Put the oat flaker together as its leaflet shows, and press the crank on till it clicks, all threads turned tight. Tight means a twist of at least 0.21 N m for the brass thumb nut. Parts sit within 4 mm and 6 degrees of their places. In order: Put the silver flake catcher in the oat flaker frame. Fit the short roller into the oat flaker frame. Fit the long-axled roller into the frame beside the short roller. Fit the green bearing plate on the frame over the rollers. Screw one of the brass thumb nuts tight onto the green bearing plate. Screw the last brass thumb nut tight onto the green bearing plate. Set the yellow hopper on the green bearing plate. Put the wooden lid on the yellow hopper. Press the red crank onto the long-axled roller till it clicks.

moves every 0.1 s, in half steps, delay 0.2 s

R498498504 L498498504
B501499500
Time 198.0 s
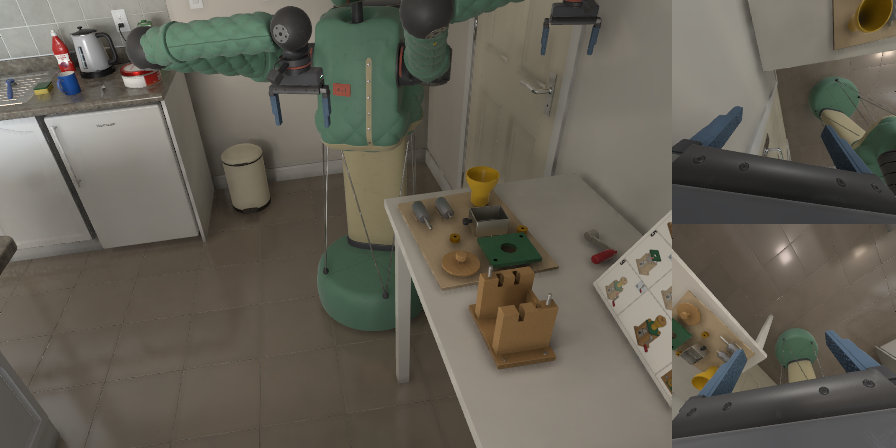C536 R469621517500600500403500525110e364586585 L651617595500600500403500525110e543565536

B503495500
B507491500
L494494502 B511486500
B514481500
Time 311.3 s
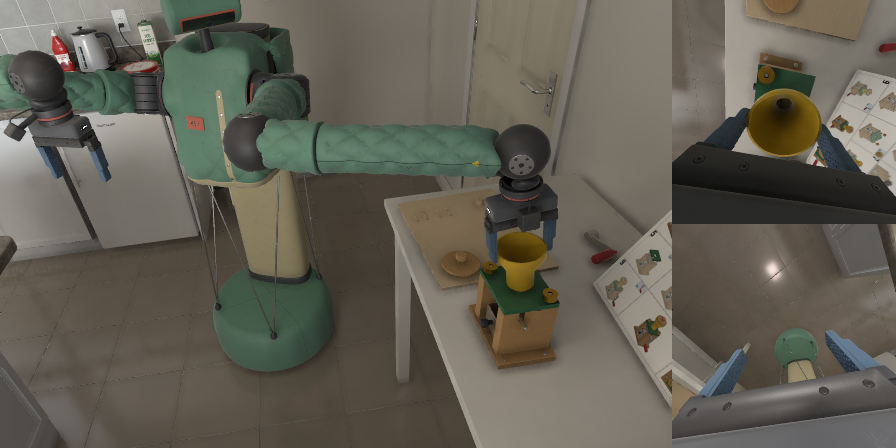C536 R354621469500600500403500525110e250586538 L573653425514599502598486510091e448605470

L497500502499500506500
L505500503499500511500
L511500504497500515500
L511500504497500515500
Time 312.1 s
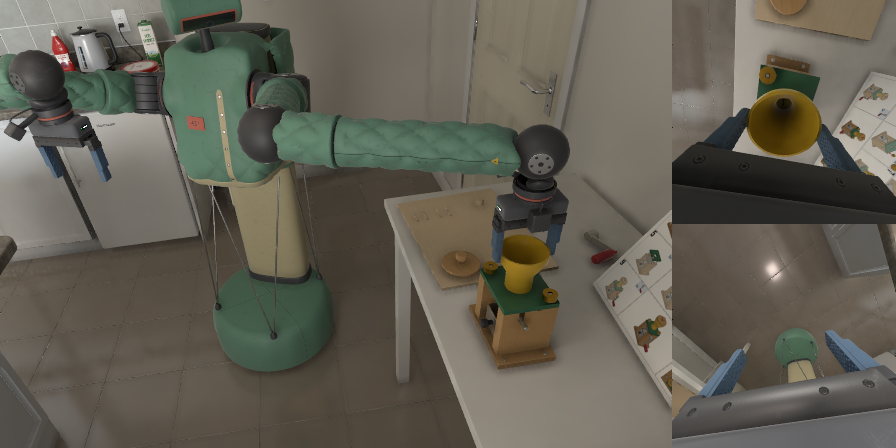C536 R354621469500600500403500525110e249586538 L574655425502600500599498510091e456601471

hold
L498496504
L498496504500500500500
hold
hold
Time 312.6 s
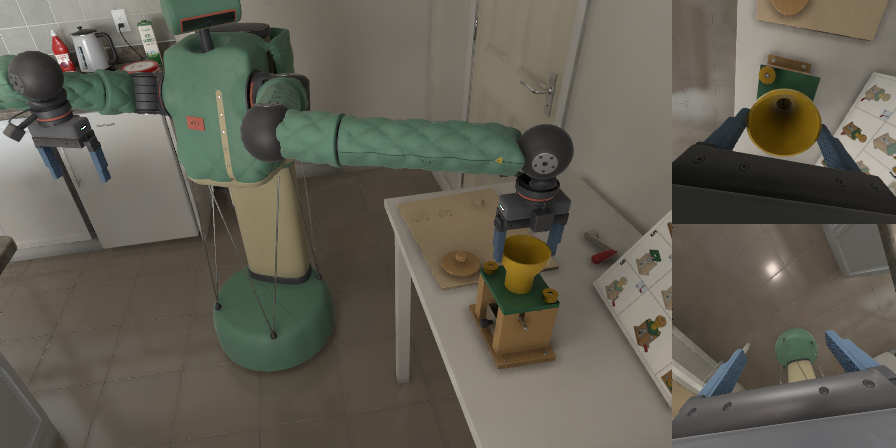C536 R354621469500600500403500525110e250586538 L575655425500600500599500510091e457600472

L500496503500500500515
hold
hold
hold
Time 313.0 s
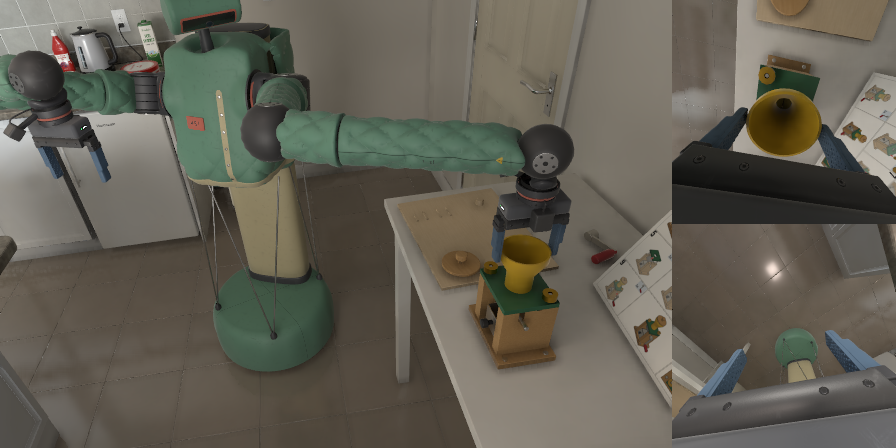C536 R354621469500600500403500525110e250586538 L575655425500600500599500510106e457600472

L497486502
L498466504
L499448508500500500460
L495444522500500500460
L488454546500500500460
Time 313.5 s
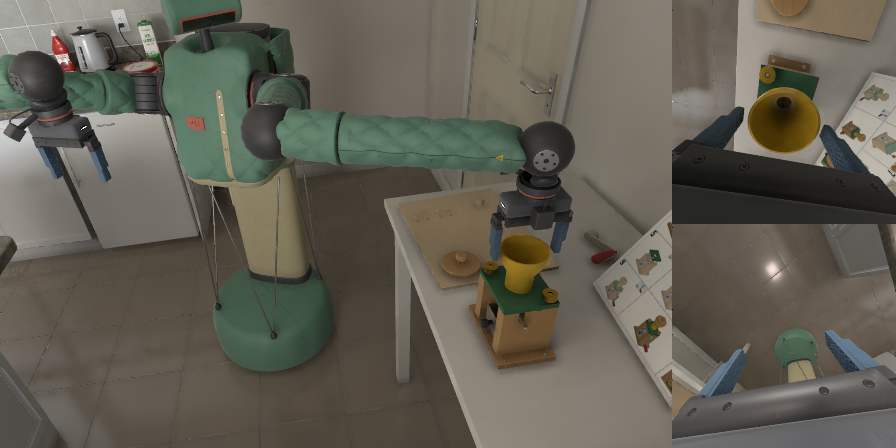C536 R354621469500600500403500525110e249586538 L575652425500600500599500510106e458599472

L479482576500500500469
L474514600
L469540609
L471558608
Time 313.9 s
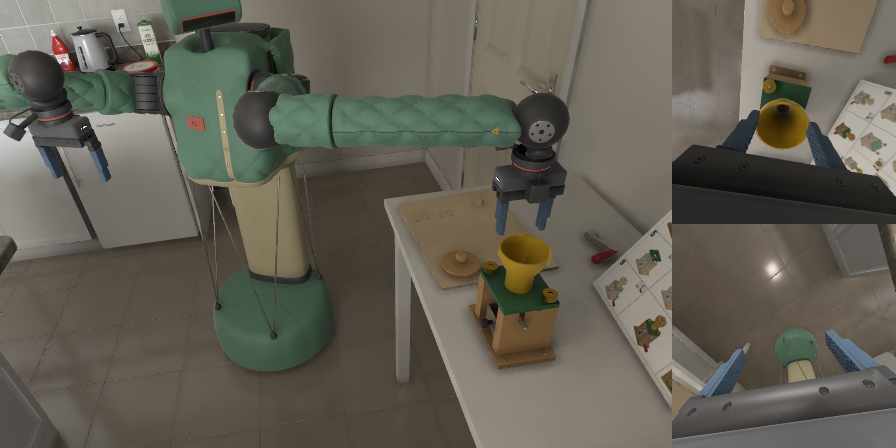C536 R354621469500600500403500525110e249586538 L573645434500600500599500510066e453594473

L473572601
L475582594
L474592590
L475592578
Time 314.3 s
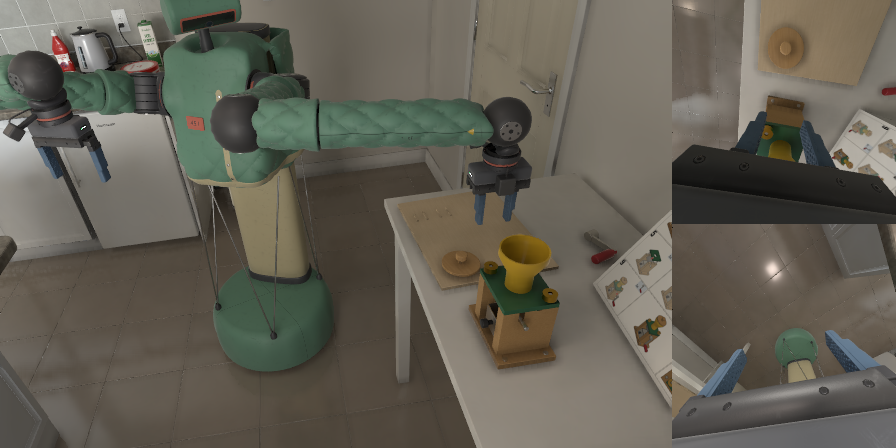C536 R354621469500600500403500525110e250586538 L567656456500600499599500510048e443596473

L478596571
L480588559
L487564541
L491538527
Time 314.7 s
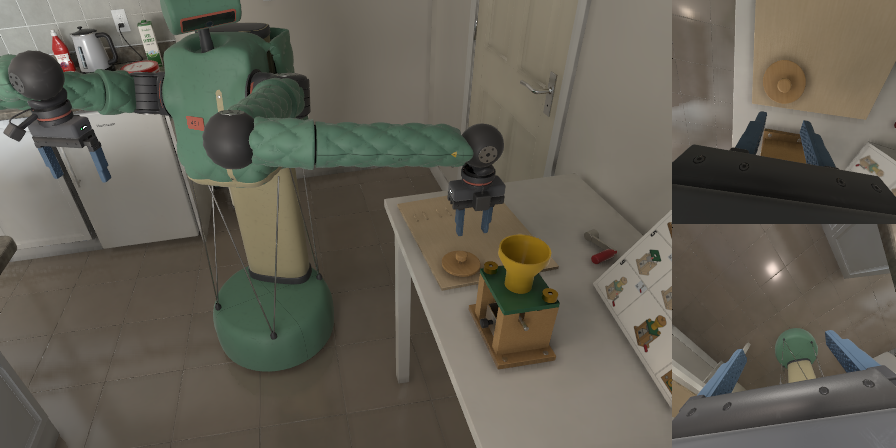C536 R354621469500600500403500525110e250586538 L562674471500600500599500510048e438604471

L496514514
L498502507
hold
hold
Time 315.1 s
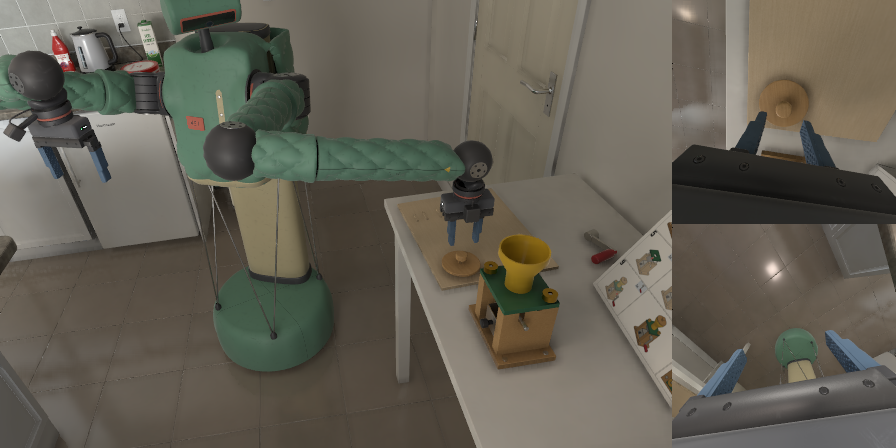C536 R354621469500600500403500525110e250586538 L560687478500600500599500510048e437609470

hold
hold
L498496501
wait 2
L497512502499502498500
L498528504
L498538504
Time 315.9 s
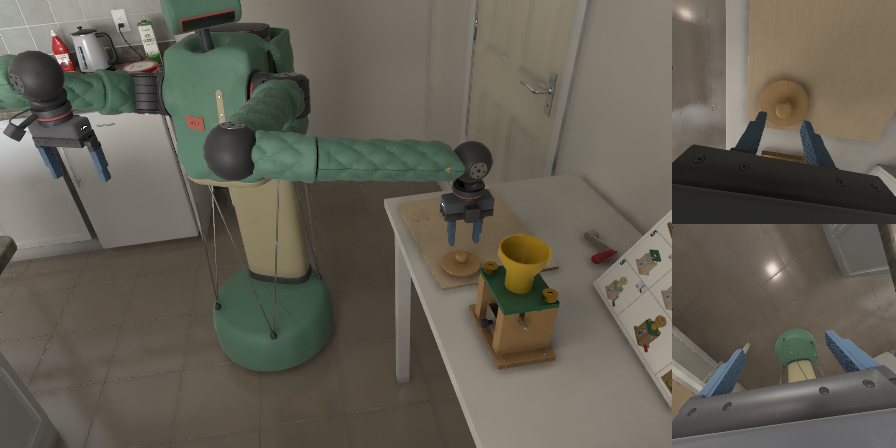C536 R354621469500600500403500525110e250586538 L560687478500600500599500510048e437609470

L500538503
L498534501
L500524503
L498512504
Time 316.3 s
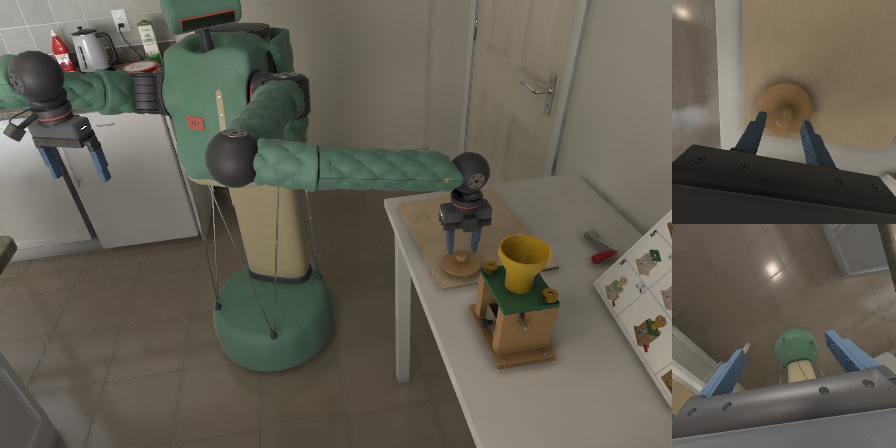C536 R354621469500600500403500525110e250586537 L560695478500600500600500510048e438613469

hold
L498496501
L498496501500500500466
hold
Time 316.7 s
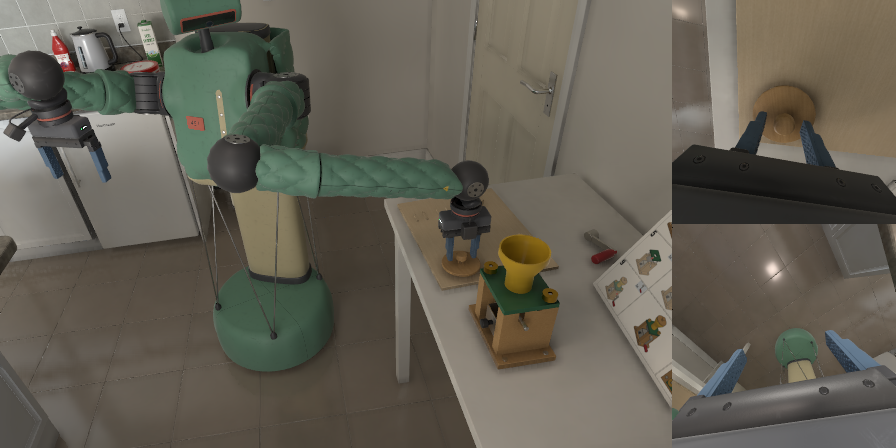C536 R354621469500600500403500525110e250586538 L560699479500600500600500510048e438616469

hold
hold
hold
hold
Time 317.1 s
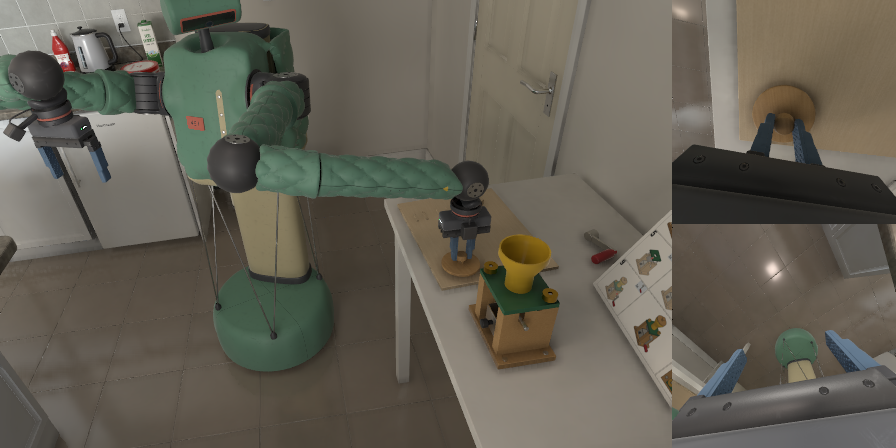C536 R354621469500600500403500525110e250586538 L560699478500600500600500510026e438616469

L500474503
L500446500
L505416493
L511394488
L513384482
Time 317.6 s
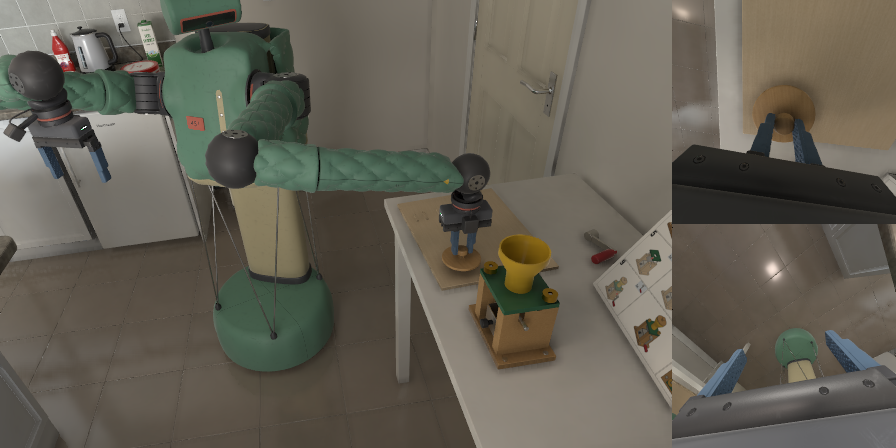C536 R354621469500600500403500525110e250586538 L560694478500600500600500510026e437613470

L514378476
L516380469
L517386461
L520392451
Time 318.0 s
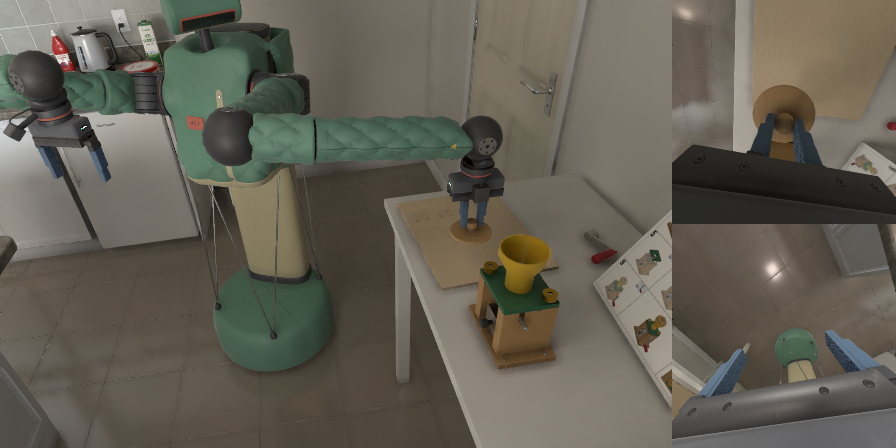C536 R354621469500600500403500525110e250586538 L563668473500600500600500510026e438602472

L520394441
L521406427
L522418416
L524440404
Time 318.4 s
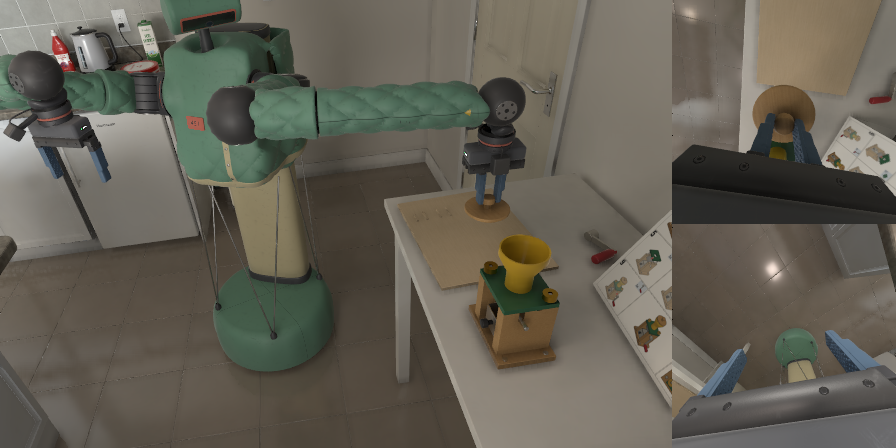C536 R354621469500600500403500525110e250586538 L567646461500600500600500510026e442592474

L522462396
L519492393
L514516399
L510526426
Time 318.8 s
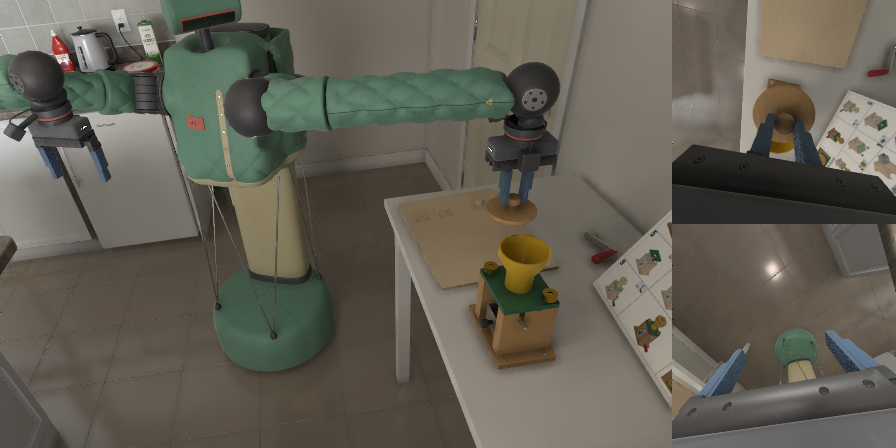C536 R354621469500600500403500525110e250586538 L572635443500600501600500510026e451589475

L504522456
L499512480
hold
hold
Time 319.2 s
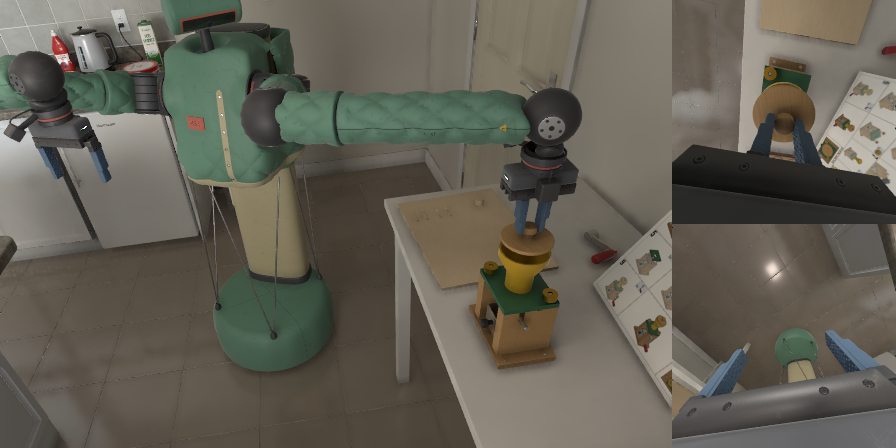C536 R354622469500600500403500525110e249586538 L575640425500600500600500510026e458593474

hold
L500506503
L499514506
L499516506
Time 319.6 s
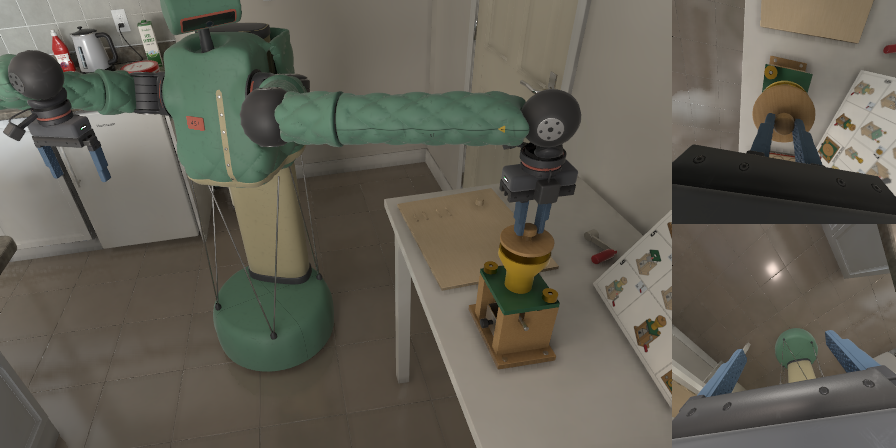C536 R354621469500600500403500525110e249586538 L575640425500600500600500510026e458594474

L498512504
L498510504
L498506504
L498502504498500501500
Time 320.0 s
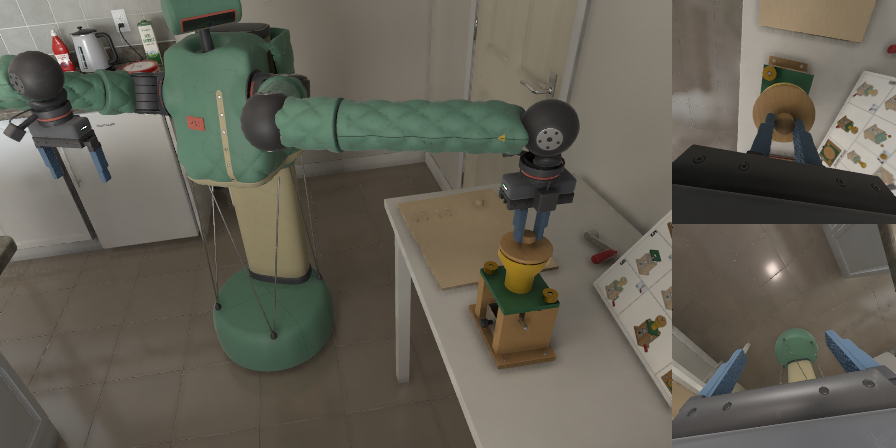C536 R354621469500600500403500525110e249586538 L575644425500600500600500510026e458595473

hold
hold
hold
L498498501500500500518
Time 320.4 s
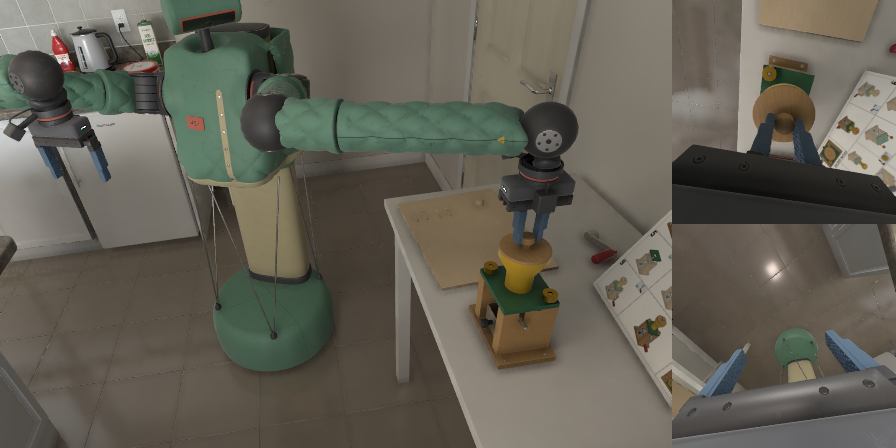C536 R354621469500600500403500525110e249586538 L575646425500600499600500510026e458596473

hold
L498498504
hold
L498482504
L498458504
